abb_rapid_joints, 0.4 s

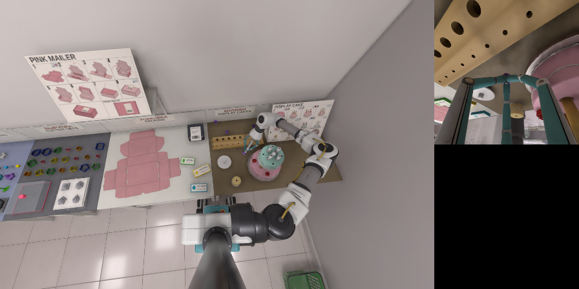R joints 82 51 -108 77 -66 75 -12, 481 -223 54, -31 29 -90, -84 -52 12, 1, tips 0 -5 199, 4 2 199, -10 6 199. Torso joints 409. Base. Camera 49 -11 1111, 42 -1 -91, -3 -100 -1
MoveAbsJ [81.9,50.9,-107.8,77.3,-65.8,75.0,-11.5], vmax, fine, tool0;
g_MoveTo 1.0;
Set_thumb [0.0,-4.8,198.8];
Set_index [3.9,2.2,198.6];
Set_middle [-9.9,5.8,199.0];
Set_torso [408.5];
Set_base [0.0,0.0,0.0];

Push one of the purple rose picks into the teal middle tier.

MoveAbsJ [79.2,50.1,-109.0,78.0,-64.2,69.7,-6.8], vmax, fine, tool0;
g_MoveTo 0.0;
Set_thumb [0.0,0.7,197.0];
Set_index [-3.0,-1.8,196.0];
Set_middle [-2.6,0.0,196.0];
Set_torso [409.5];
